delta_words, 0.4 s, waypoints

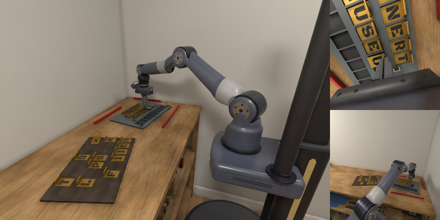R -131 426 1119, 0 100 0, -89 0 45, 2. Base. Camera 468, 0 39 92, 100 -1 0

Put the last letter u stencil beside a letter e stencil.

R down 16 tipaway 0 close 2 B500500500
